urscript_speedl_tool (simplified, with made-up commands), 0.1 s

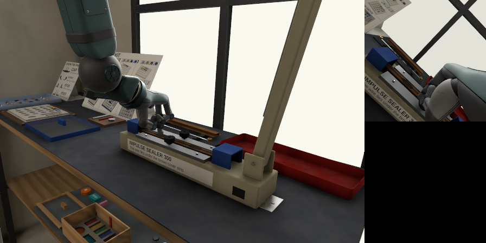R -49 211 627, 21 95 25, 59 -32 74, 0, tips 21 44 80, 17 47 124, 6 44 74. Base. Camera 310, 1 28 96, 100 -3 0

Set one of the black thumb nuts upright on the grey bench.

speedl(in_tool([0.000, 0.000, 0.000, 0.00, 0.00, 0.00]), a=5)
rq_move(255)
set_thumb([-0.005, -0.001, 0.070])
set_index([-0.007, 0.083, 0.016])
set_middle([-0.008, 0.009, 0.057])
set_base([0.000, 0.000, 0.00])
